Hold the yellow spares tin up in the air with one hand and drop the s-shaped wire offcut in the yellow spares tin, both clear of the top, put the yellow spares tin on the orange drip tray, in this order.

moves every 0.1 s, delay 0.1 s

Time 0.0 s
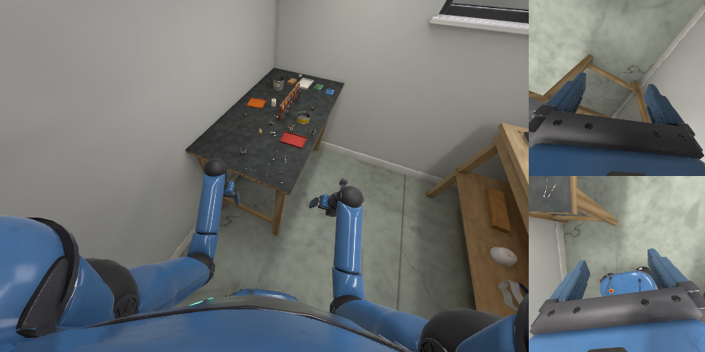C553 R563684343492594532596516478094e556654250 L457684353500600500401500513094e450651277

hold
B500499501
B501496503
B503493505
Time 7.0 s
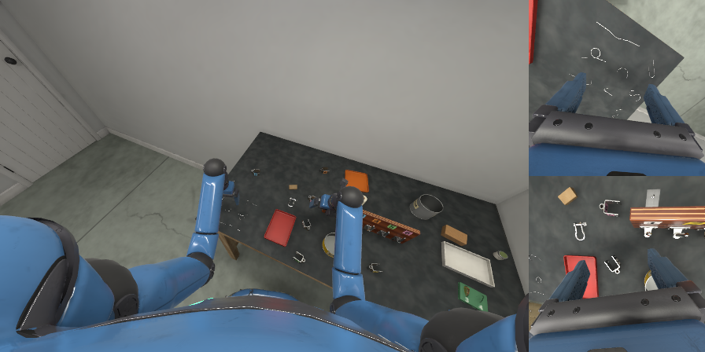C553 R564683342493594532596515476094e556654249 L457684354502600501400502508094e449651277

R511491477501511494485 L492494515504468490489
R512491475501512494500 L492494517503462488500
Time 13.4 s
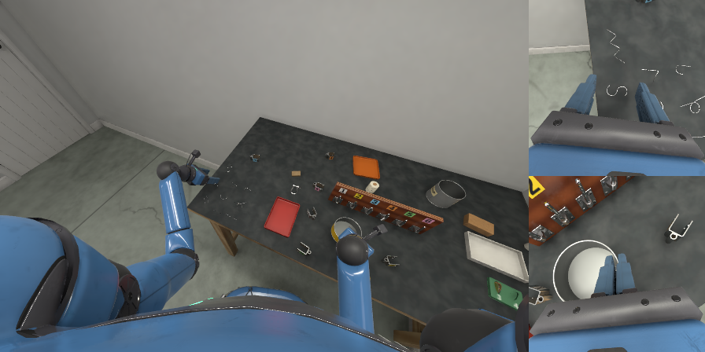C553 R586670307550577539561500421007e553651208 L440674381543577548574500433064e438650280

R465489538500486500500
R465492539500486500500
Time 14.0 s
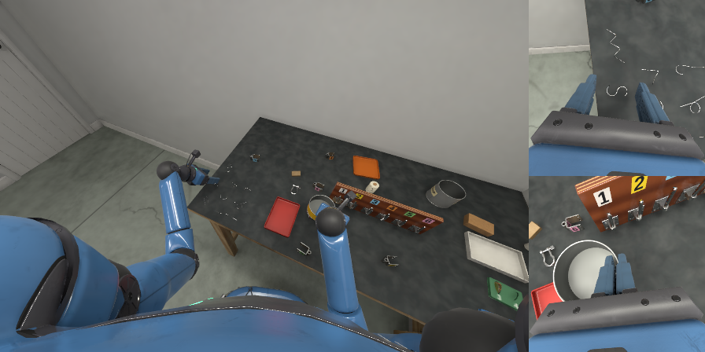C553 R564663331537577551582499443007e555655232 L440674381543577548574500433064e438650280

R476496546500486501500
R478496547500486500500
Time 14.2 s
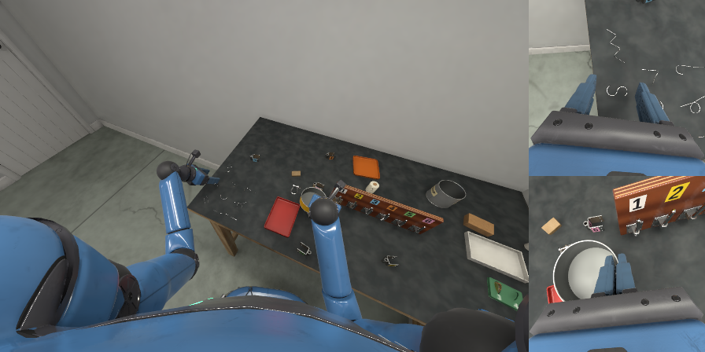C553 R558662341531577555588499452007e554655240 L440674381543577548574500433064e438650280

R480497547501486500500
R481497547501487501500
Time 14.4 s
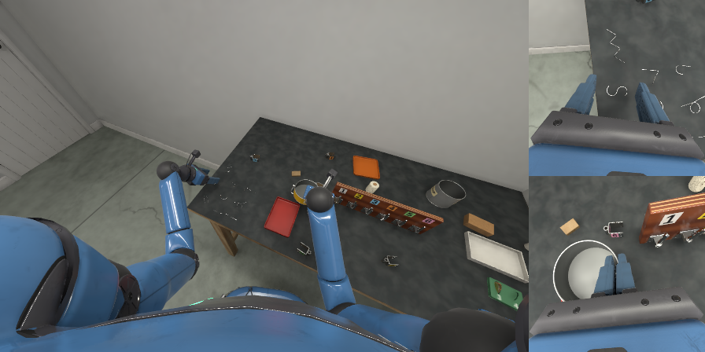C553 R553661352525578558592499461007e552654249 L440674381543577548574500433064e438650279

R483497545500488501500
R486498540500489500500
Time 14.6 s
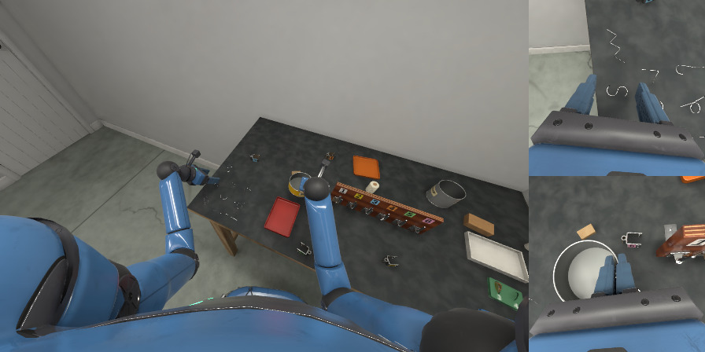C553 R549661362519577560596499471007e551653257 L440674381543577548574500433064e438650279

R490498530501491500500
R494499519501494500500
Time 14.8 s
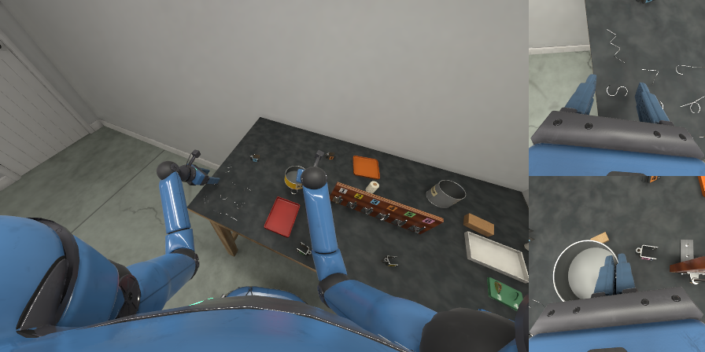C553 R546660371514578561598499479007e550651265 L440674381543577548574500433064e438650279

R498499508
hold
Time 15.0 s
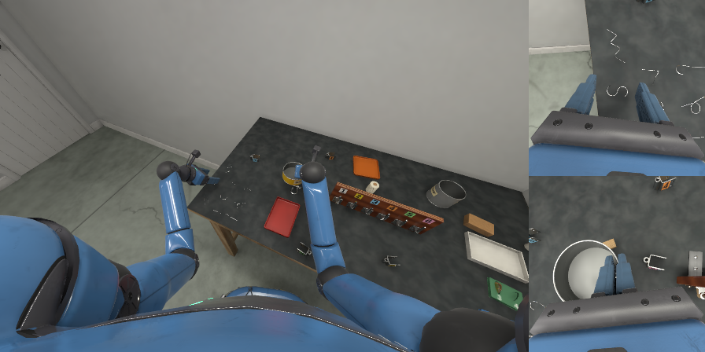C553 R544660376511577562599499484007e549649268 L440675381543577548574500433064e438650279

hold
R500500500
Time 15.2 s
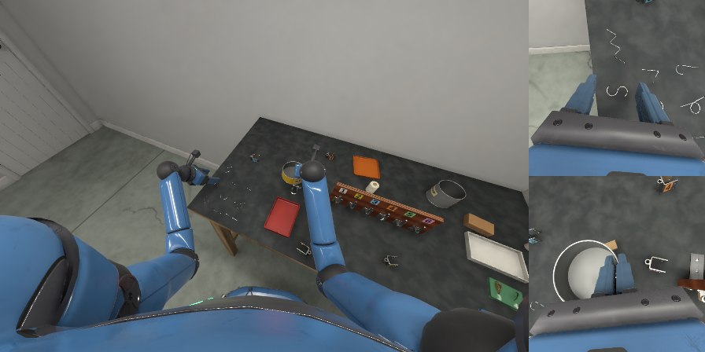C553 R544660376510577563599499484007e549649269 L440674381543577548574500433064e438650279

L500501501500500500470
L500507506
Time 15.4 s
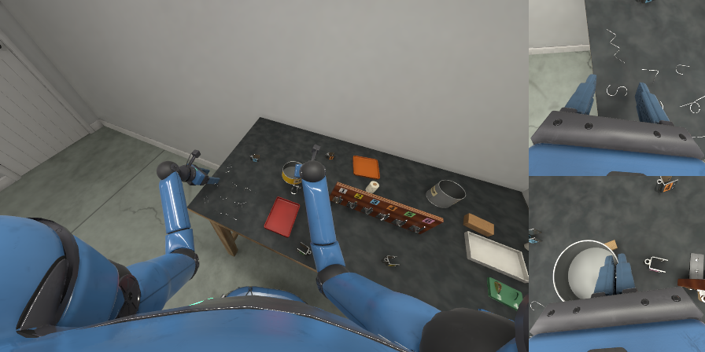C553 R544660376510577563599499484007e549649269 L440674381543577548574500433064e438650280

L499513511500499500460
L499516511499499500460
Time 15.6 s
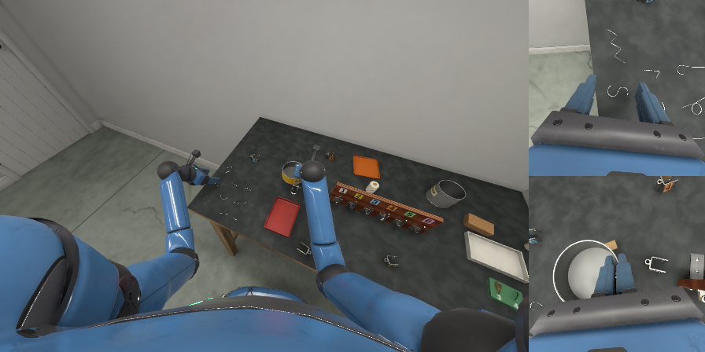C553 R544660376511577563599499484007e549649269 L440676382543577548574500433059e438650280

L499516508500500500473
L500513504500500500500
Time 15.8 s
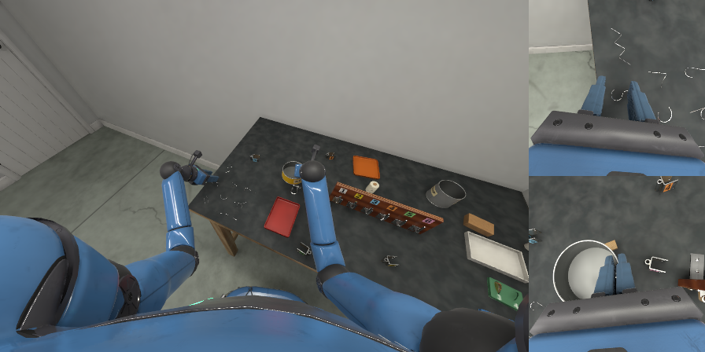C553 R544660376511577563599499484007e549649269 L439679385543577547575500433030e437649282

L500511501
L500506499
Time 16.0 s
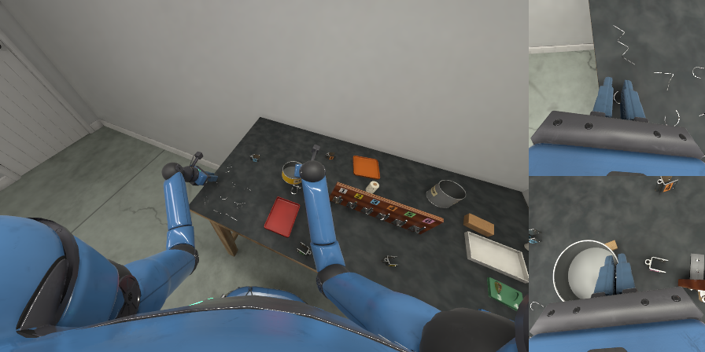C553 R544660376511577563599499484007e549649268 L439683386543577547575499433017e437649282

hold
hold
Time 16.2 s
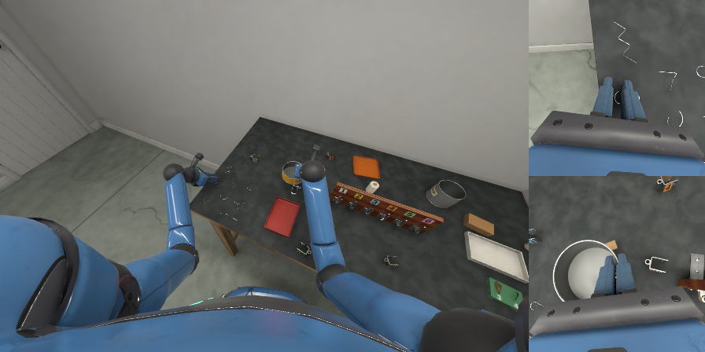C553 R544660376511577563599499484007e549649269 L439684386543577547575499433017e437649282

L500500500500500500483
hold
hold
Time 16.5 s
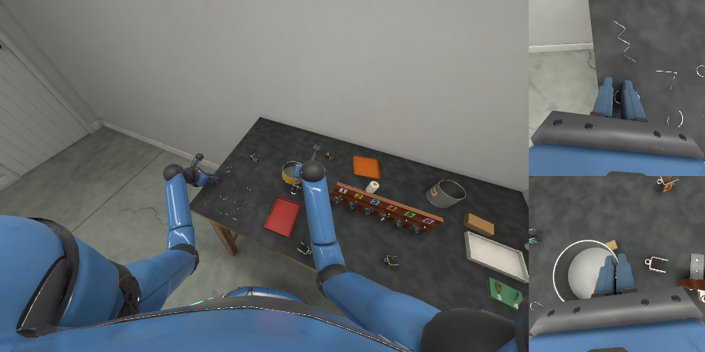C553 R544660376511577563599499484007e549649269 L439684386543577547575499433017e437649282

hold
hold
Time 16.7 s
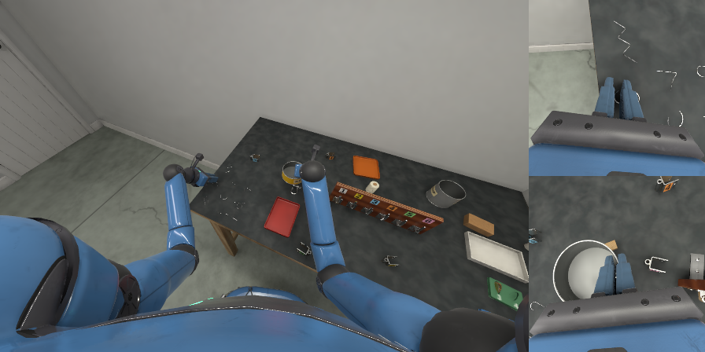C553 R544660376511577563599499484007e549649269 L439684386543577547575499433007e437649282

hold
hold
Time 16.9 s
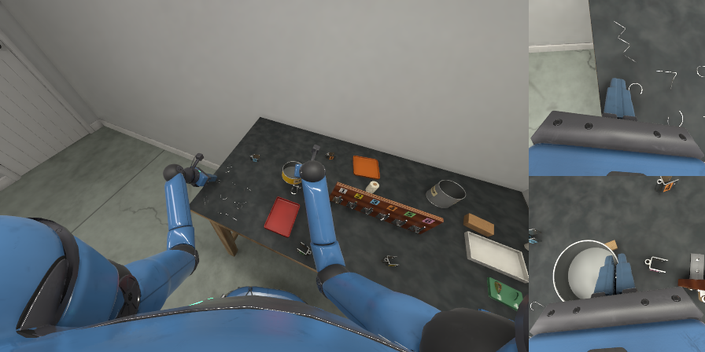C553 R544660376511577563599499484007e549649269 L439684386543577547575499433000e437649282

hold
L500490500
L501480500
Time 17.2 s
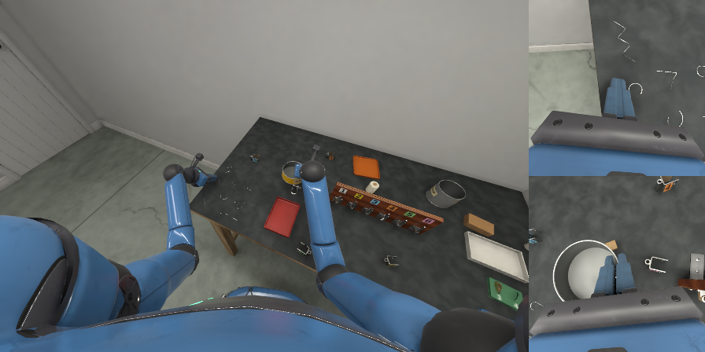C553 R544660376511577563599499484007e549649269 L439684386543577547575499433000e437649282

L505472500
L512469499500503500500
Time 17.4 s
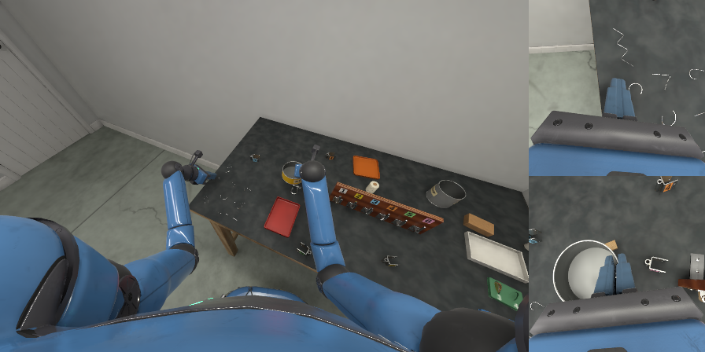C553 R544660376511577563599499484007e549649268 L440679386543577547575499434000e437649283

L522473499500509500500
L531479499500515500500
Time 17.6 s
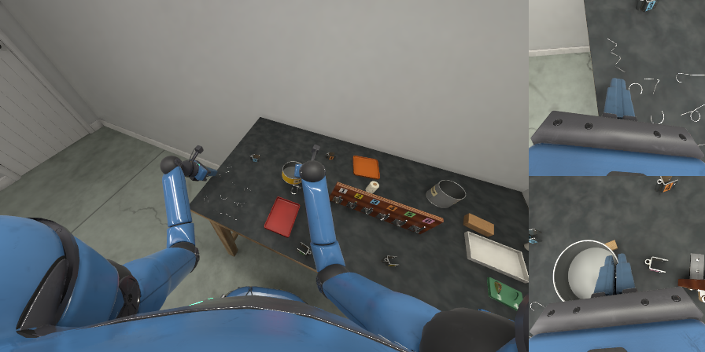C553 R544660376511577563599499484007e549649269 L443672386544577546572500431000e438648284

L538482499500518499500
L541484498500518499500
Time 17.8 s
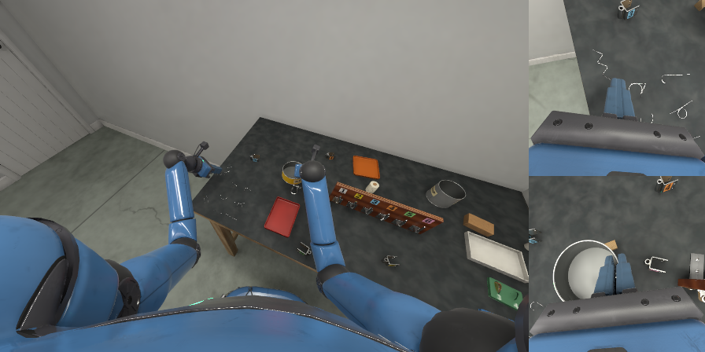C553 R544660376511577563599499484007e549649269 L451668386550577540563500422000e438647287

L542484497500518499500
L543484497500519499500
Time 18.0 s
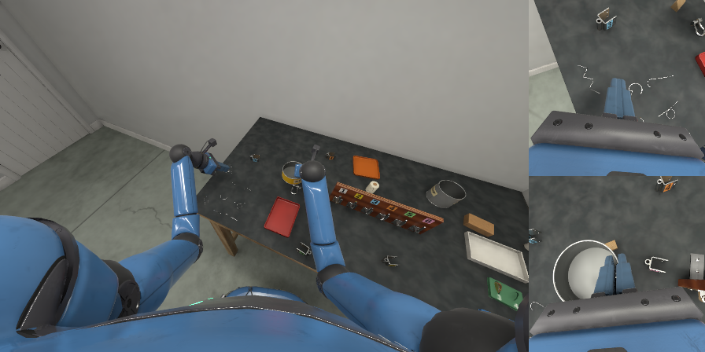C553 R544660376511577563599499484007e549649268 L460664385555577533552499415000e440646290

L542484497500518499500
L541484497500518499500
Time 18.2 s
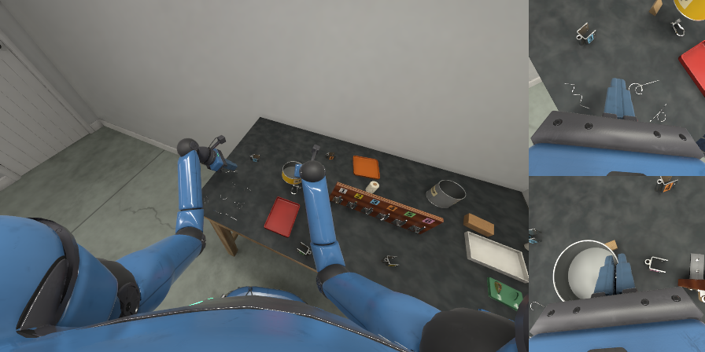C553 R544660376511577563599499484007e549649269 L469661384560576525539499408000e442644294

L541484497500518499500
L542484497500518499500
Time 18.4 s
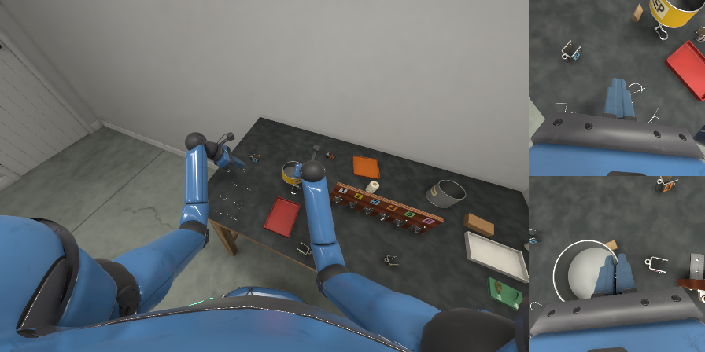C553 R544660376511577563599499484007e549649269 L478657384563576516526499403000e444642298

L541484497501518500500
L541484497501518500500
